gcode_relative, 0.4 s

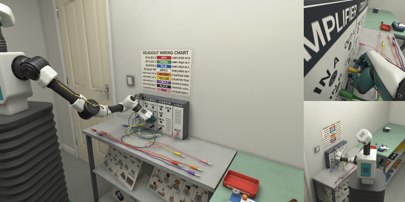R 449 -668 82, 45 -22 -87, -44 -90 0, 1, tips 15 36 105, 18 58 108, 7 45 63, -10 43 56, -22 42 51. Base. Camera -755 -966 595, 93 23 -28, 23 -97 -2

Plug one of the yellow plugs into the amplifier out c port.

G91 G1 X-8.2 Y1.9 Z-3.1 A0.0 B0.0 C0.0 S0.0
M100 (base) 0.4 -0.2 0.1
